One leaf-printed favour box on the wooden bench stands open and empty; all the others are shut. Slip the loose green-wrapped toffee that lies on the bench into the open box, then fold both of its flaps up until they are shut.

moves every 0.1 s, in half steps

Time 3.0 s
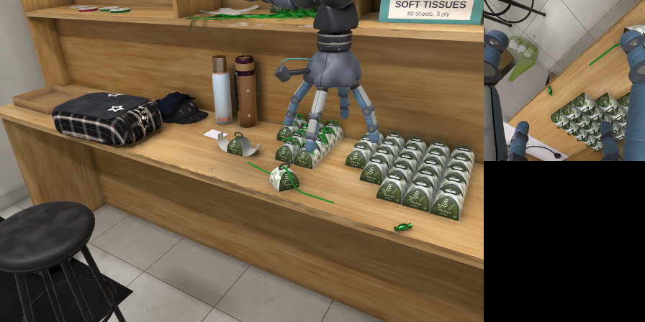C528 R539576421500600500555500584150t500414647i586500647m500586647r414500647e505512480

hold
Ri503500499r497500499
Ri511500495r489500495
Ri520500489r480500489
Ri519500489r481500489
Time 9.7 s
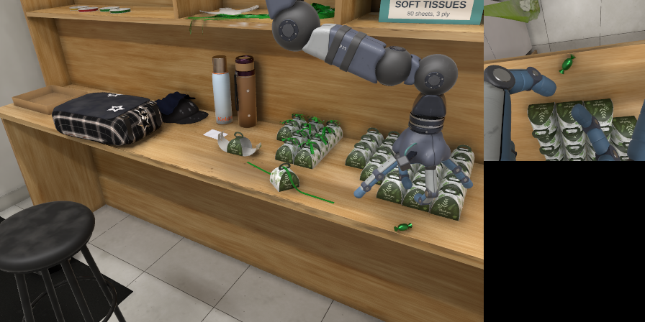C528 R583614417500600500493500600031t500477633i614500629m500523632r386500629e525532445

hold
hold
R493516499500496500500
R489532497500494500500
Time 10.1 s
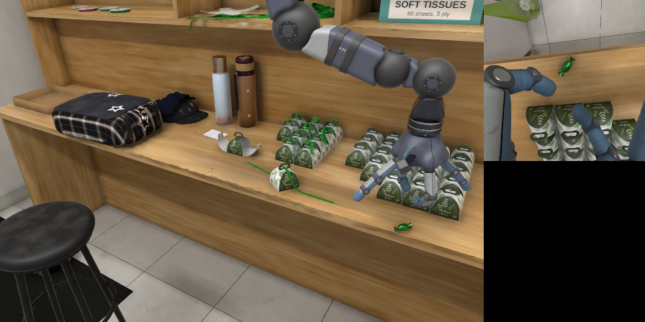C528 R582617417500600500491500600031t500477633i614500629m500523632r386500629e525532445

R489552497500494500500
R494566500
R497562500
R500550500
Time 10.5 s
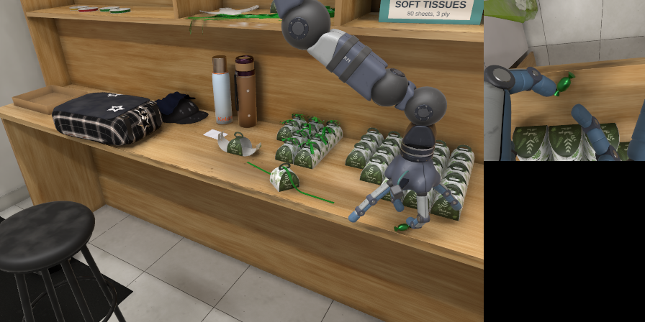C528 R581630417500600500489500599031t500477633i614500629m500523632r386500629e529531442

R500538500
R500530500
R500526500
R500524500
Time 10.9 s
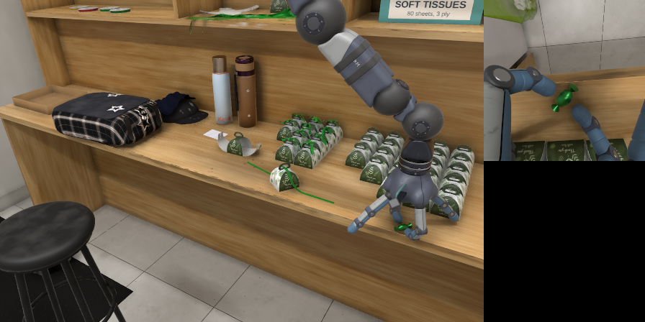C528 R581636417500600500489500599031t500477633i614500629m500523632r386500629e536529439

R500514500
R500504500
Rt500499500m500499500
Rt500501499i497500503m500495498r503500503
Rt500503499i494500505m500494498r506500505
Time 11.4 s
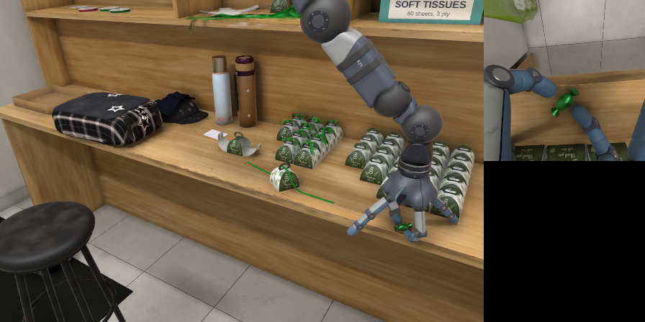C528 R581637417500600500489500599028t500477631i614500630m500522631r386500630e538528438

R499504501i494500505r506500505
R499506501i494500505r506500505
Rt500497503i505500496m500505503r497500497
Rt500497504m500503504r496500497
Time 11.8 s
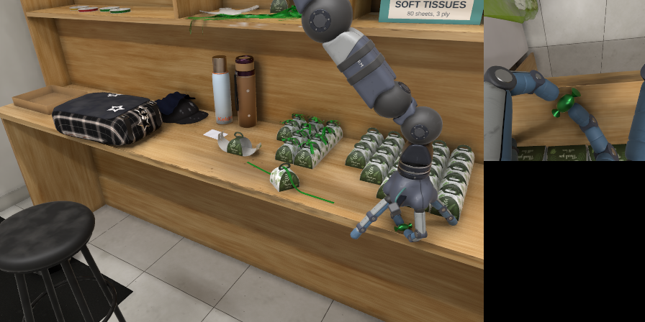C528 R581638416501600500489500599021t500481629i609500634m500517629r389500632e538528438

R497504503500500503500t500501503m500499503
Rt500502503
Rm500498503
Rt500502502m499498502
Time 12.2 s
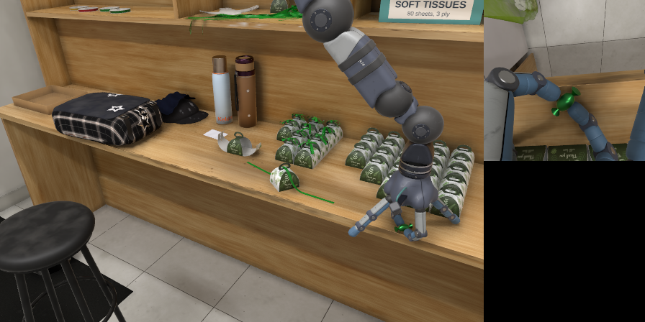C528 R581637416500600500489500599017t500483630i614500630m501516630r385500629e539527438

Rt500502502m499498502
Rt500502502m499498502
Rt500498502m499502502
Rt500499501i498500502m499499500r502500502
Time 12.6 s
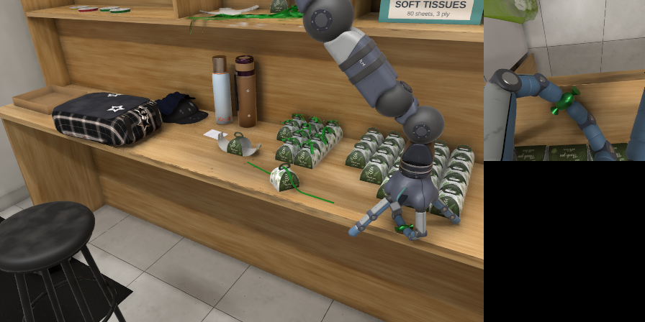C528 R581637416500600500489500599013t500485631i614500630m501514631r385500629e539527438

Rt500500499i495500505m499498499r506500505
Rt500501500i494500505r507500506
Ri494500505r506500505
Ri494500505m500498500r506500505
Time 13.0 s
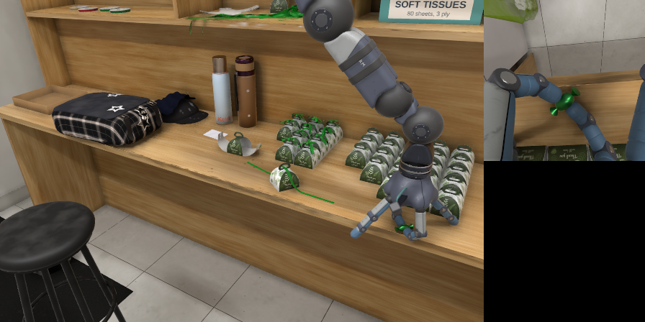C528 R581638416501600500489500599013t500485630i609500634m500514630r388500632e539527438

Ri494500504r506500505
hold
R494502503r508500506
R494496503i496500503
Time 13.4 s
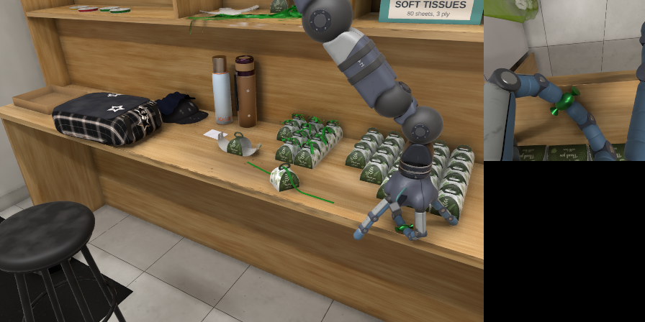C528 R581638416501600500489500599013t500485630i602500639m501513630r389500632e538528438

R494486503502500504500i495500503
R496476502t500502500i496500502m500497499r506500505
R500466500i499500500r506500504
R500444500499500501500i498500501
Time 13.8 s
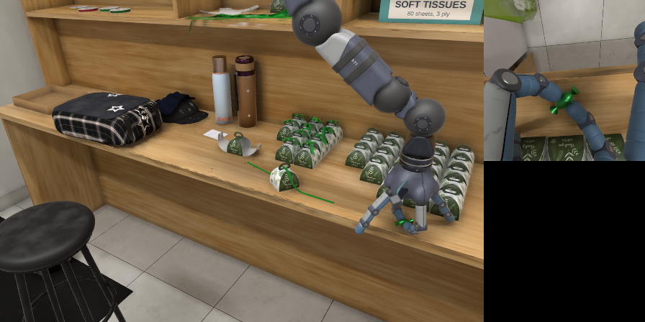C528 R581633417500600501489499599012t500485632i598500641m500513631r397500638e533530441

R497422503t500503499i496500502
R486412517m500497499r503500502
R472414535
R455444567501502501500m500496498
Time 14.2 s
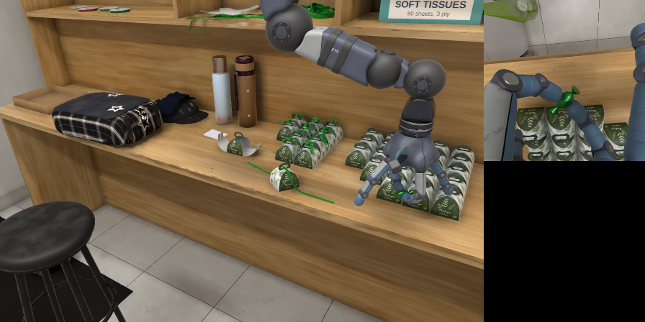C528 R578614420500600500489500599012t500486632i594500643m500513631r401500641e520534448

R445478592501506501500r501500500
R443496606500508500500
R447500610500508500500
R450500610501508501500t500503498m500496498r503500501
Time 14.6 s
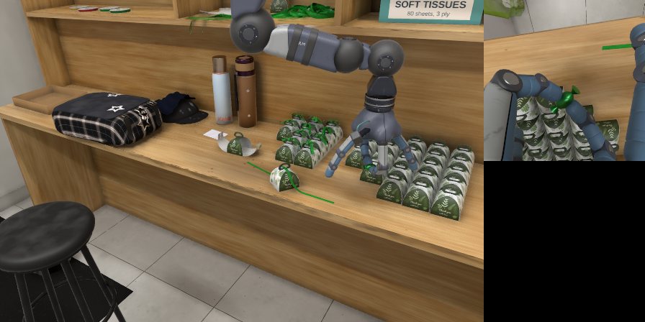C528 R566611442499600500494500600012t500485632i594500643m500513631r402500641e502534454

R450500607501508501500
R447502607501508499500
R444502607501508499500
R438500605503508500500
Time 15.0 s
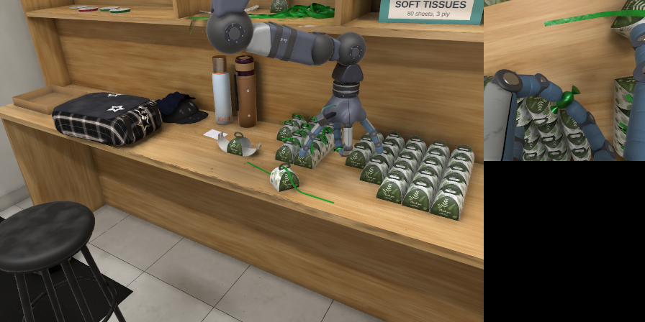C528 R554611466499600499501501600012t500486632i594500643m500513631r405500643e492533448

R434500600503508500500
R426502595501508501500
R423502592501508501500
R417500587501508501500
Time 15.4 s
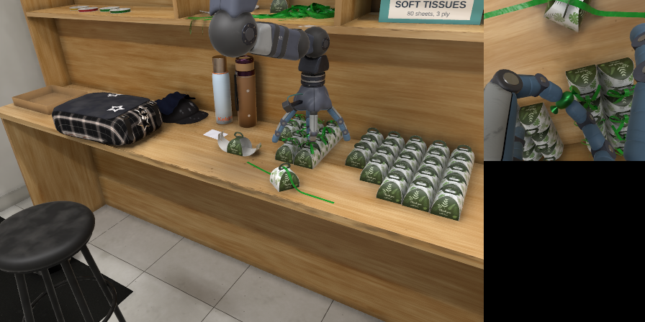C528 R539611487500600499507501600012t500486632i594500643m500513631r405500643e496532439

R411500581503506500500
R404502574504506501500
R401502569503506503500
R398500566501506501500
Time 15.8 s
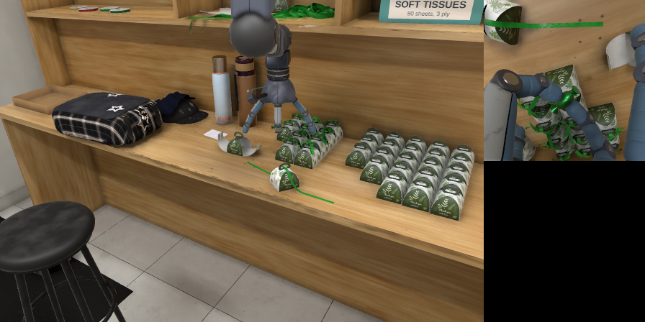C528 R518611503500600500512500599012t500486632i594500643m500513631r405500643e506533439

R397500564501506501500
R397502564500506503500
R399504564500506503500
R408510567501506501500
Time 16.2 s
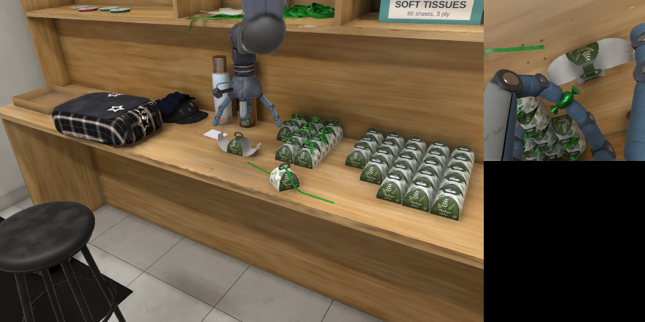C528 R496611516500600500516500599012t500486632i594500643m500513631r405500643e509534452

R419516567501504501500
R442514558501504501500
R464512540
R482508519
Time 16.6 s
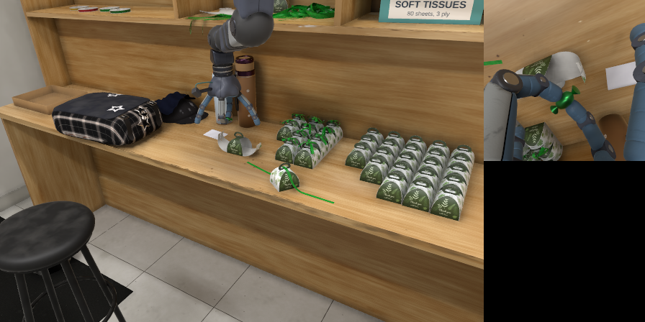C528 R483614528500600500519500598012t500486632i594500643m500513631r405500643e504533467

hold
hold
R501500501
R501502501
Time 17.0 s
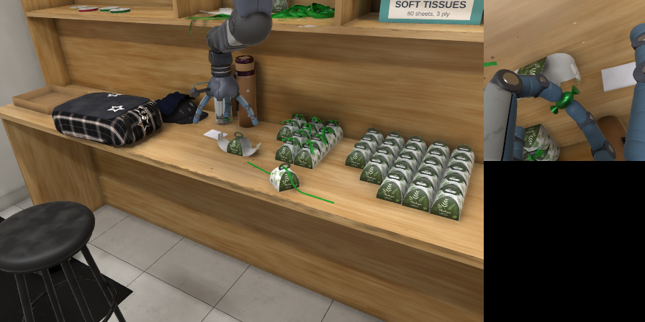C528 R482614529500600500519500598012t500486632i594500643m500513631r405500643e503533468

R503520497
R504538496497498500500
R503550497
R501556499
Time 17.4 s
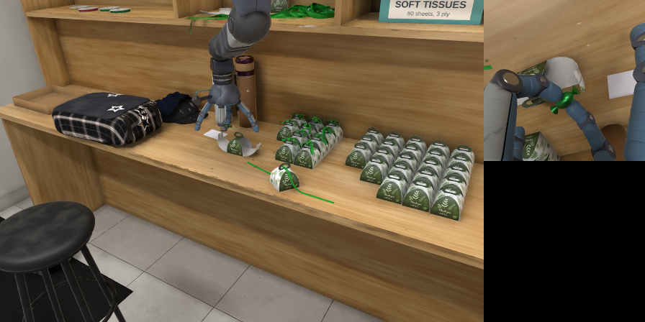C528 R482622528499600499519501598012t500486632i594500643m500513631r405500643e503533471

R500552497
R499542501
R497534503
R497528500m500497499
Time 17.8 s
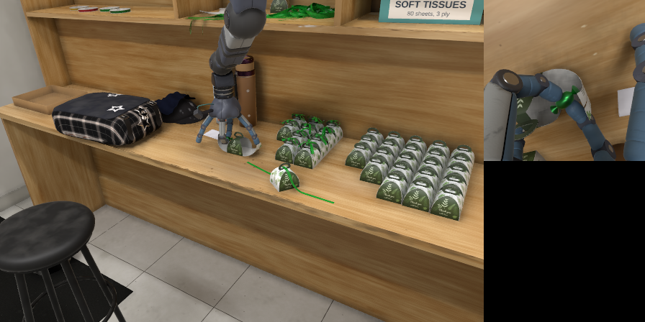C528 R482632528499600499518501598012t500486632i594500643m500513631r405500643e500531477

R499516499t500501500m500499500
Rt500499500m500500499
Rm500501499
Rt500499499
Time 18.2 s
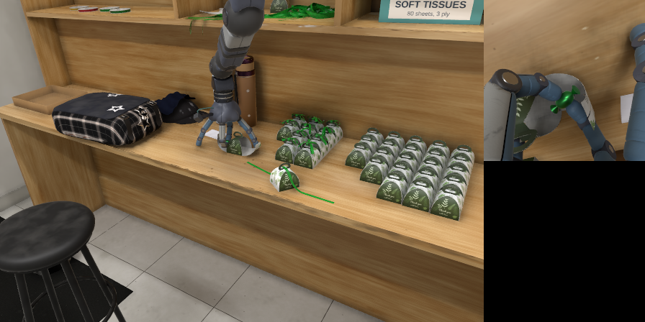C528 R482634528499600499518501598014t500484632i594500643m500514631r405500643e500530478

Rt500499500m500501500
Rt500498500m500502500
Ri503500499m500503500r497500499
Ri511500493m500503501r490500494
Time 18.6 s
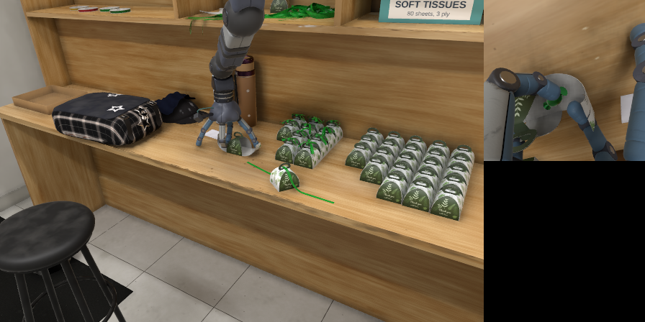C528 R482634528499600499518501598017t500483632i595500643m500516631r405500642e500530478

Ri513500491r486500491
Ri513500491r487500491
Rt500499501i509500493r491500493
Ri507500495r494500495
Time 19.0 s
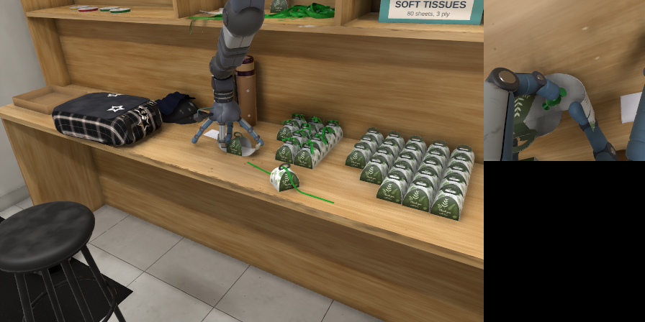C528 R482634528499600499518501598020t500482632i610500633m500518632r390500633e500530478

R499500501r496500497
R487498502503500500500i503500498r497500498
R477494500
R483496498501500499500
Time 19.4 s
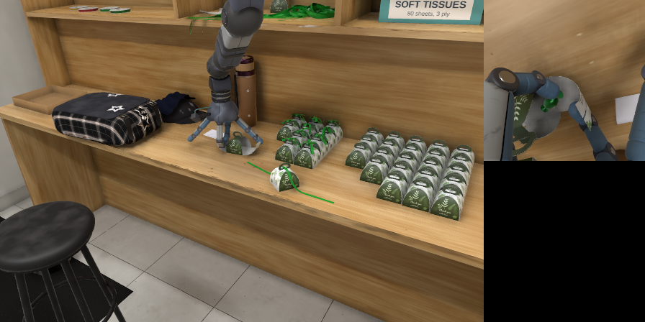C528 R479633528499600500518500598020t500481633i614500630m500518632r385500629e499530478

Ri501500499
hold
Rt500502500m500499501
Rt500505500m500496501
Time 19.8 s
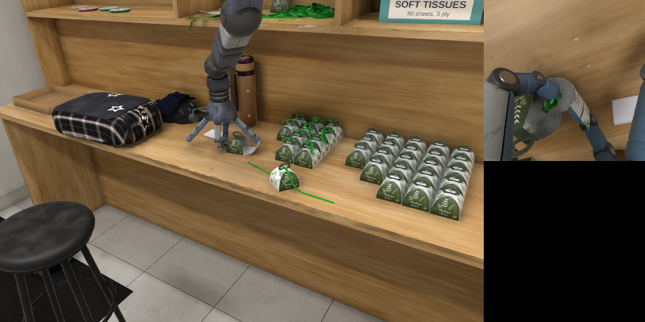C528 R479633528500600501519499598019t500483633i613500630m500518633r385500629e499530478

Rt500505500m500495500
Rt500505500m500494500
Rt500505500m499494500
Rt500505500m500495500
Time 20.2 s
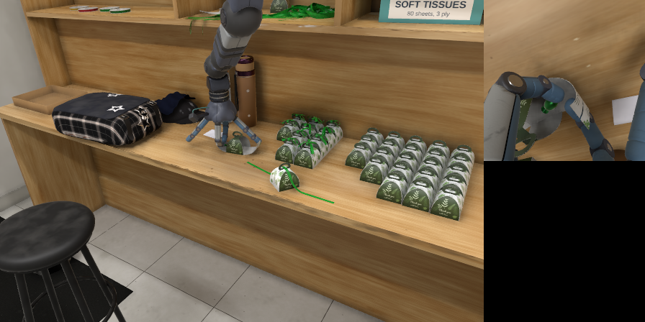C528 R479633528500600501519499598005t500489633i613500630m500511633r385500629e499530478

Rt500505500m500494500
Rt500505500m500494500
Rt500502499i501500499m500497498
R504504501t500504497i498500502m500494495r503500503
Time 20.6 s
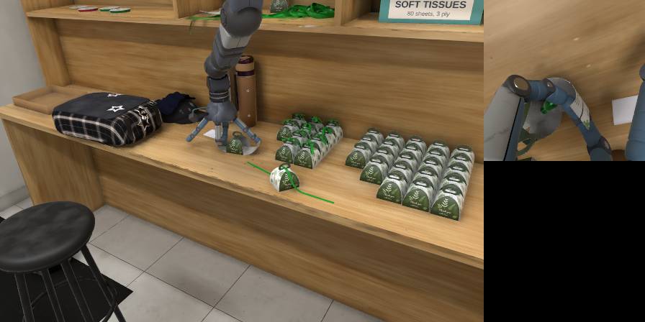C528 R479633528500600501518499598000t500493633i613500631m500507633r386500629e499530478

R508508500t500503498i496500503m500495497r505500504
R513508498i496500503r505500504
R514508497r504500503
R511506497t500503498i496500503r505500504
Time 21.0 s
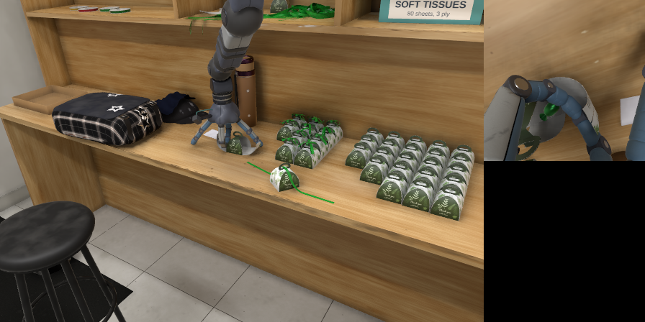C528 R482635528500600501519499598000t500494633i608500634m500505633r391500634e499530478

R507502498t500503498i495500504m500495497r505500504
Rt500504497i493500505m500494495r506500504
Rm500495496
Rt500503498i498500501m500496497
